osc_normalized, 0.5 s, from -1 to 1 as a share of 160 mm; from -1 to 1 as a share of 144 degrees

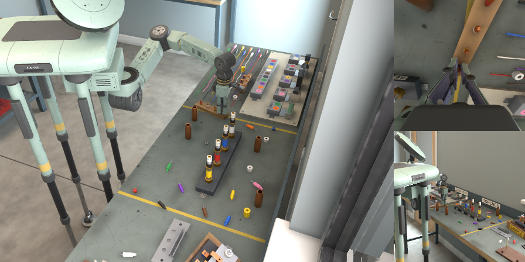R 643 65 889, 0 0 -100, 32 95 0, 7. Base. Camera 444 -1230 1854, 5 76 -64, 100 -6 0

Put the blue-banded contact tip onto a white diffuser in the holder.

[-0.001, -0.025, 0.266, 0.000, 0.001, 0.037, 0.93, 0.000, 0.000, 0.000]
